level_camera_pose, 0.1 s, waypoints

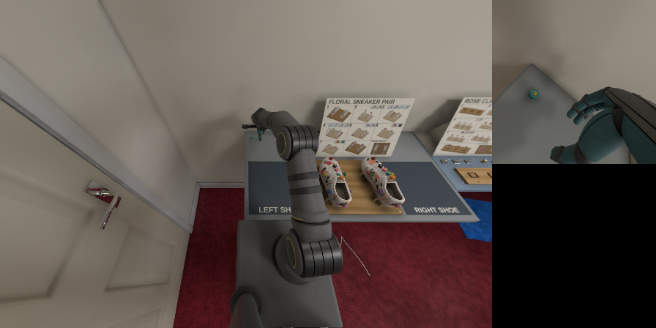R 85 662 631, 6 99 -12, 24 10 97, 42, tips 13 12 104, 20 66 106, 5 67 105. Base. Head 0 56. Camera 1536, 0 83 56, 100 0 0
R521665408506599488524510597042t500500500i500500500m500500500 B500500500 E500500

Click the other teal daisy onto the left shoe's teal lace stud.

R513669415502600498526502597041i500501500 B500501500 E497499
